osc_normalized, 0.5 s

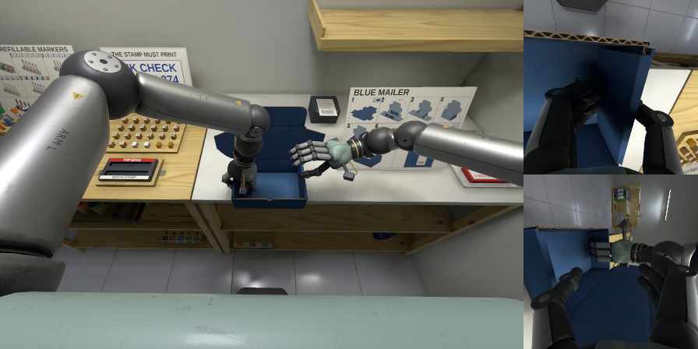R 509 -113 163, -14 93 -34, -5 34 94, 84, tips 0 -52 145, 23 49 147, 0 50 147, -23 49 147. L 516 87 33, 0 21 -98, -1 98 21, 24, tips 0 20 143, 23 -21 146, 0 -21 146, -23 -21 146. Base. Head 1 55. Camera 127 -2 669, 57 1 -82, 1 -100 0

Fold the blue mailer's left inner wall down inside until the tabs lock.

[-0.013, 0.041, -0.038, 0.005, 0.002, 0.046, -0.35, 0.000, 0.000, 0.000, 0.000, 0.000, 0.000, 0.000, 0.000, 0.000, 0.000, 0.000, 0.000, -0.001, 0.016, -0.001, -0.012, 0.001, -0.001, 1.00, 0.000, -0.034, -0.010, 0.000, 0.029, -0.005, 0.000, 0.030, -0.006, 0.000, 0.029, -0.008, 0.000, 0.000, 0.000, 0.000, 0.000]
